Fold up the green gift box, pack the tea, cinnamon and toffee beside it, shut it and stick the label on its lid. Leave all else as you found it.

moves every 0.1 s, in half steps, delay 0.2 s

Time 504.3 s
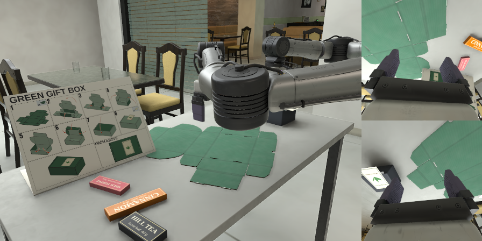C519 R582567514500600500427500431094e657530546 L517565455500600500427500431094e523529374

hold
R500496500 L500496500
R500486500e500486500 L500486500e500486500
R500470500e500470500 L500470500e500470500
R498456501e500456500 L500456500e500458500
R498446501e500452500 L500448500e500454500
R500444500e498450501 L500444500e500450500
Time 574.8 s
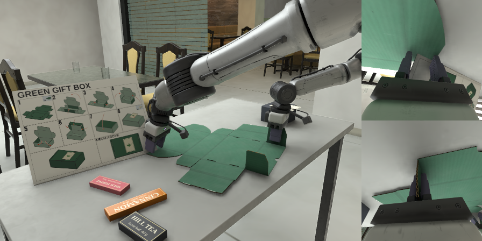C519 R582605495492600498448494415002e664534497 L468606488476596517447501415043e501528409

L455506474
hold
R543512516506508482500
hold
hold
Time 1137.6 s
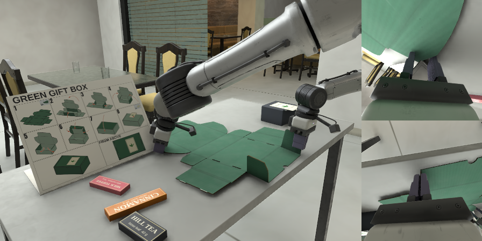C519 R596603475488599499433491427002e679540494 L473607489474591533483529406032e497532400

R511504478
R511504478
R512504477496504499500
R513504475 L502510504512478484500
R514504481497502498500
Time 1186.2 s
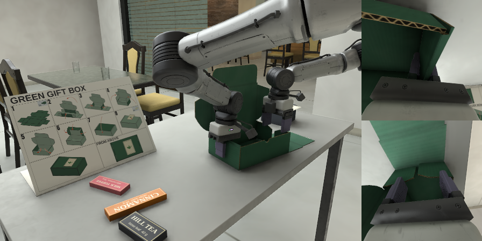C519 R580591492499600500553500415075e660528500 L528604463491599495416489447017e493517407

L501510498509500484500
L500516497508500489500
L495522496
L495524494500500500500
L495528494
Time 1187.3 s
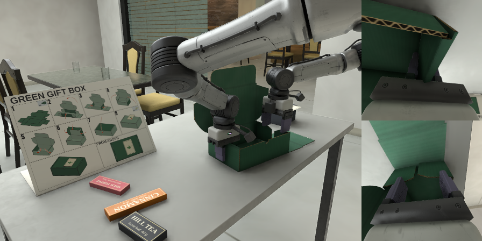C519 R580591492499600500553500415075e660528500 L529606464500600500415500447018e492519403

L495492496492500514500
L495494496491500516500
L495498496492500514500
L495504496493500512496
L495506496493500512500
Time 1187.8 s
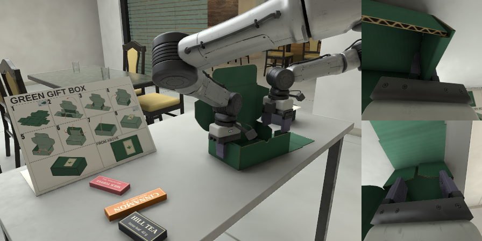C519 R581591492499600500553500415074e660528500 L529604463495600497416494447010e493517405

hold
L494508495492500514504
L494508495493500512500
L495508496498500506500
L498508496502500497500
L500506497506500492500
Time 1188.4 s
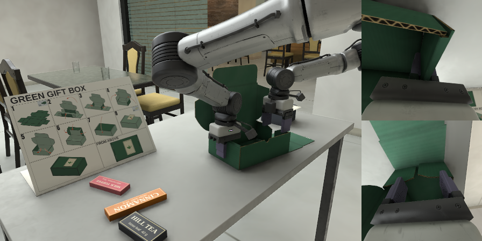C519 R581591492500600500553500415075e660528500 L529603464496600497415495447009e492516405

L501504498508500489500
L501500498507500490500
L501498498505500494500
L500496497496500505500
L495496496490500517500
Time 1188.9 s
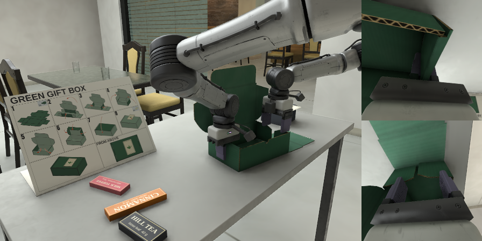C519 R580591492499600500553500415075e660528500 L529605463500600500415501447009e492518403

L494498495483500527500
L490504493480500535500e528494553
L489506492472500544500
L487508491469500552500
L487510491471500546490
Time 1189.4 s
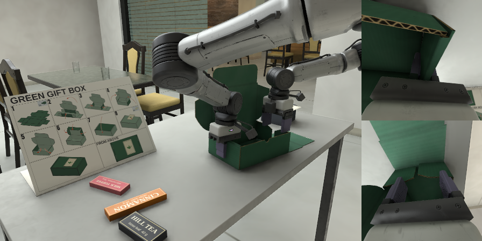C519 R581591492500600500553500415075e660528500 L529603463493600496416492447010e493516406

L489514492477500538493
hold
hold
hold
hold
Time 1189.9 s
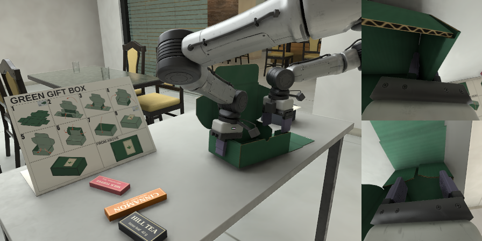C519 R581591493500600500553500415075e660528500 L528602463483598490417480448015e495515410

L492518491484500525510
L493518492489500519503
hold
L500500497498500506500
L503502500508500489500
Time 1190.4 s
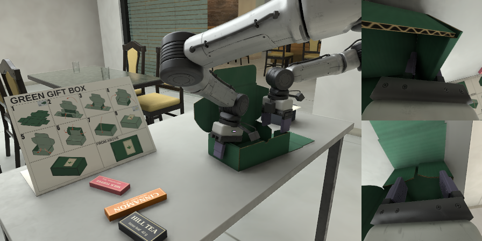C519 R580591492499600500553500415074e660528500 L528604463479597487418475449025e497517412

L506504502519500471490
L506506502520500465500
L504508501519500471500e478504459
L504514501513500482500
L501518498505500494500
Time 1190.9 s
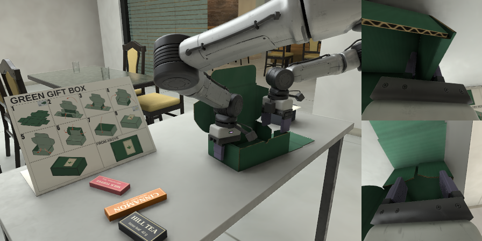C519 R580591492499600500553500415074e660528500 L528605463492600495416490447025e494518406

L498520496501500498503
L498520496500500500500
L498520496
hold
hold
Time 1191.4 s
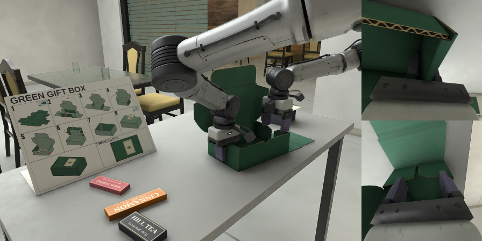C519 R580591492499600500553500415074e660528500 L529606464500600500415500447018e492518404

hold
hold
R519498524501500498504 L498516496500500500491
R537476544e534472518 L498512496
R562480558
R576496556
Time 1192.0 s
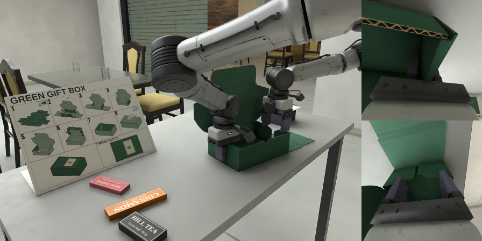C519 R581591493500600500553500415075e661528500 L529606464500600500415500447018e492518404

R588518552 L500512497500500500497
R588526552
R584536552500502500500
R582544550
R582548548500502500500
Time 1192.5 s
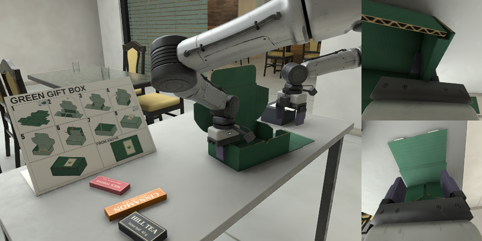C519 R598590506500600500553500415078e679524503 L529606464500600500415500447009e492518403

R577550547500502500500e549502491
R554554532502502501500e529508491
R530556520
R511546505
R504532501
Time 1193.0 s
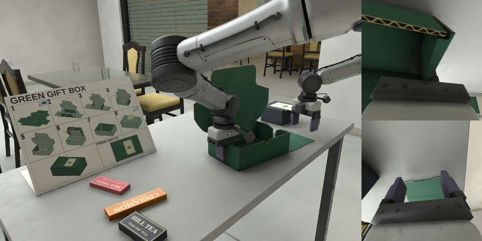C519 R618602519500600500552500414078e692525501 L529606464500600500415500447009e492518403

R500514500
hold
hold
R495502496502504501500
R490500493502508501500
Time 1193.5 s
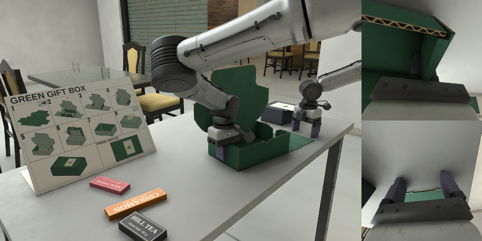C519 R621610520500600500552500414078e691528499 L529606464500600500415500447009e492518403

R486500489502512501500
R488500489502512501500
R493500492500508500500
R495500494
R492498494496502499500
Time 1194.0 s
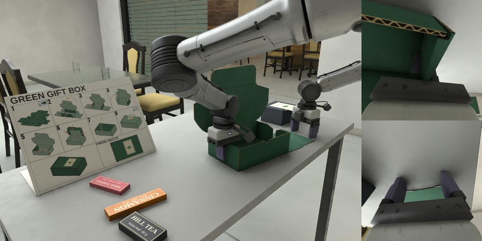C519 R619610519500600501545501411078e691529499 L529606464500600500415500447009e492518403

R492496494491502498500
R492494494490502497500
R491496496490498497500
R490496497493480500500
R488496499497466500500
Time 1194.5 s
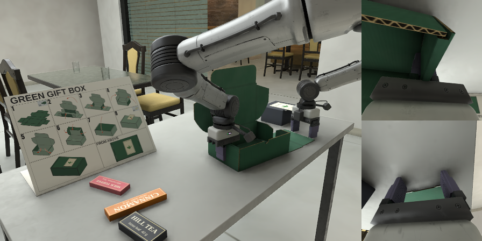C519 R619609519502600497544497410078e689529500 L529606464500600500415500447009e492518403

R492492501506472505500
R491486498512486514500
R484476488497504528500
R475466479477516538500
R464460471463512550500e543500489
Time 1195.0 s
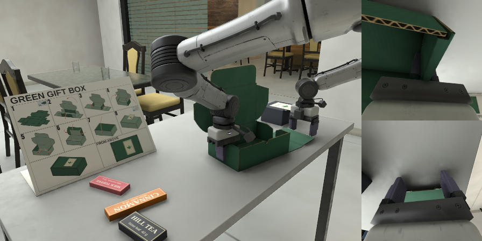C519 R618608520502600498559497419078e689528500 L529606464500600500415500447009e492518403

R456462468460504558500
R449476465462500562500
R446496463468500554500 L501512498500500500500
R454522471485500527500
R462532477501500498500
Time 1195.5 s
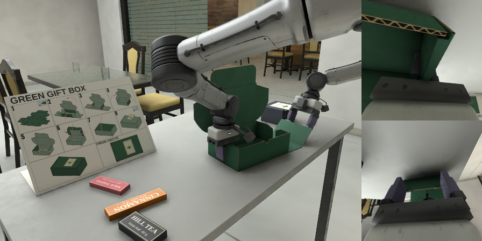C519 R610599514459588474553500415078e699530496 L529606464500600500415500447009e492518403

R467504481510500483500
R469462482514502478500
R464442481514512468500
R454444478511528458500
R448448479506556455500
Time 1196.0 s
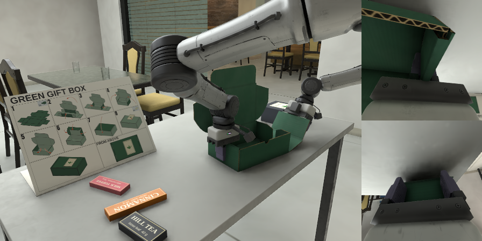C519 R601599508457587474553500415078e694532497 L529606464500600500415500447009e492518403

R449454482500580456500e422474522
R454464481496600462500
R459470478494608471500
R457492468489610482500
R451512462486608489500
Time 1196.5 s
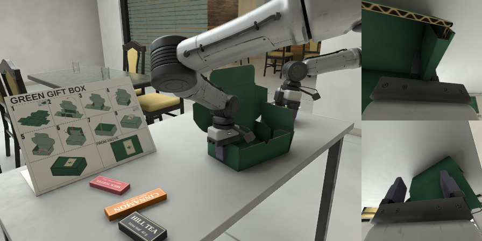C519 R590587503484598490502490401078e677525503 L529606464500600500416500446009e492518403

R453532463485596497500
R458546469486582499500e467542474
R474552478492556497500
R487548491500530493500
R495532496503512492500
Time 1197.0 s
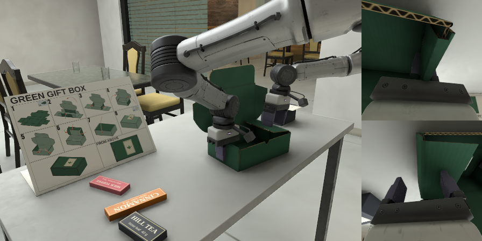C519 R578590495485598491425483437078e666533498 L529606464500600500416500446009e492518403

hold
R503504500
hold
R504504501501500498460
R506512505508500486460
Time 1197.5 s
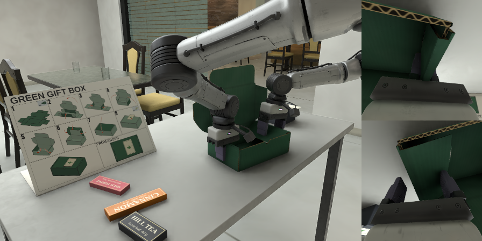C519 R576597493488599493416486448078e662536495 L529606464500600500416500446009e492518403

R508520509516498475460
R510526510517498473500
R514528511515500476500
R512526507510500483500
R508520503508500489500
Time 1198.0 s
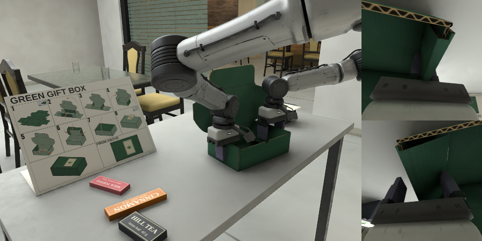C519 R577600494501600501416501446078e657536495 L529606464500600500416500446009e492518403

R504512501505500494460
R504506501502500497460
R506502502501500498460
R506500502500500500460
R508500506
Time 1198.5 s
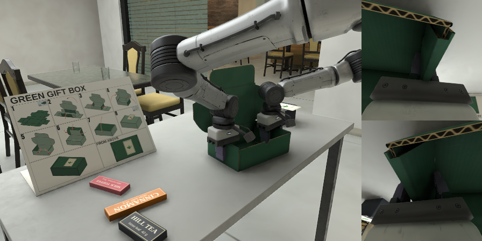C519 R578604495510599507416512447047e653537493 L529606464500600500416500446009e492518403

hold
hold
hold
R501506498504500491500
hold
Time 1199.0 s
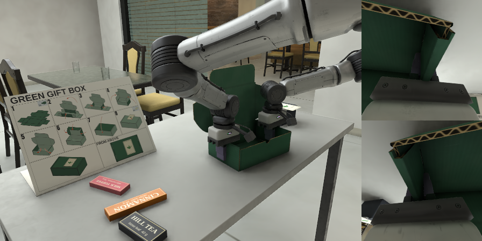C519 R579604496507600505416509447012e655537494 L529606464500600500416501446009e492518403

R501506498507500488496
R503506500511500481500
R504506501515500473500
R506508502519500467500
R507510500522500464500
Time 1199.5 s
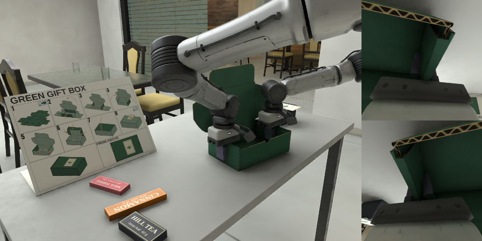C519 R579603496506600504416507447010e655537494 L529606464501600501416501446009e492518403

R507512500520500465500
hold
hold
R506516499513502479510
R504516498509502484505
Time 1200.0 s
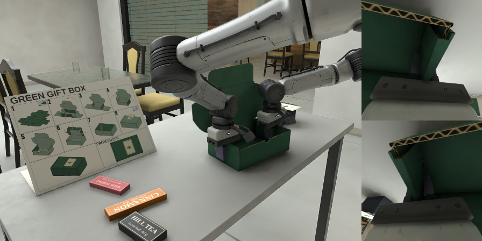C519 R579602496511599508416513447012e653536494 L529606464502600501416503446009e492518403

R506514499509502484500
hold
R500506497505500494500e483494500
R500502497494500508500
R498504496490500517500
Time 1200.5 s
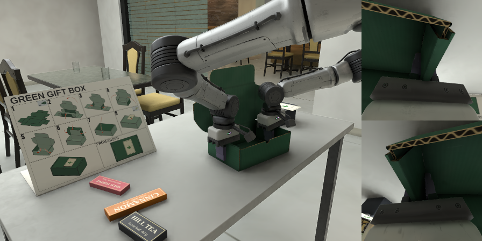C519 R579604496513599509417516447017e652537493 L529606464501600500416501446009e492518403

R500508497489500519500
R498512499492500514500
R503518500
R504522501
R506524502
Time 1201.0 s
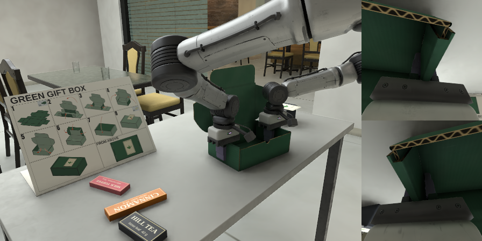C519 R578606495500600501416500446017e657538494 L529606464500600500416500446009e492518404

R506524502
hold
hold
hold
hold
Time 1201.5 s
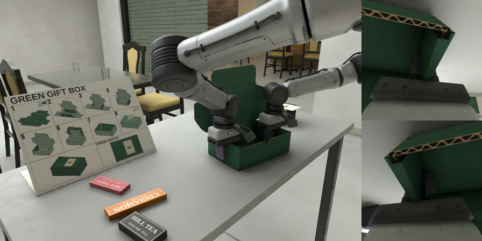C519 R578606495500600501416500446017e657538493 L529606464500600500416500446009e492518404

R507504500498500499540 L499502494499502502540
R507478500498500499540 L499494494499502502540
R504444501498500499540 L499492494500502500540
R500412500499500502540e511460525 L498496496500502500540
R499402502499500502540e509452529 L497494500500500500540
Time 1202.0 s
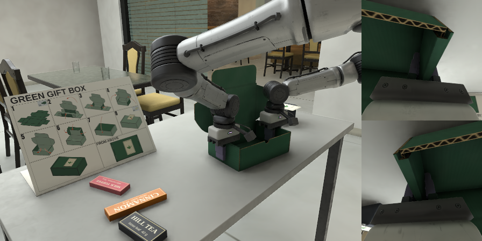C519 R579603495501600501416501446017e658538494 L529605463500600500416500446018e492518404

R505408506500500500540 L499484502500500500540
R529438514500500500536 L502452501500500500540
R554468525 L500422500500500500540
R572486533 L502406501500500500538e479446492
R573486536 L495412496500504500500e479446487
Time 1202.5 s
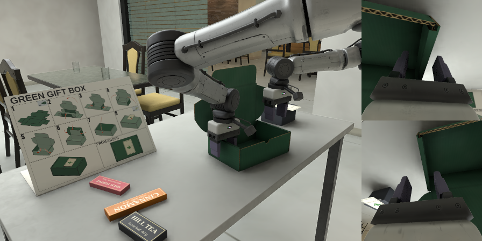C519 R583582497500600501416500447057e662528500 L529598463500600500415500447061e491515402

R570486534 L471442479500528500500
R560488529 L446476455500552500500
R537496517 L433498443500564500500
L431500442500566500500
L432500440499566502500
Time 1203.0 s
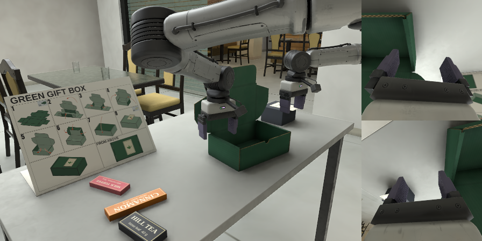C519 R599579505500600501415500447070e680524503 L524583459500600501407500463094e484504395

L437502437499566502500e481478431
L447504431500568500500e483478425
L452506427500568500500e487482426
L451506424500566500500
L454506424500566500500
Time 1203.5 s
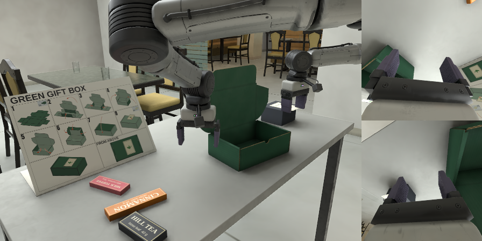C519 R600579506500600501416500447070e682524503 L506583441500600501404500528094e478499376

L455508422497568500500
L457508424499568502500
L456508425500566500500
L455508422500566500500
L455508422500568500500
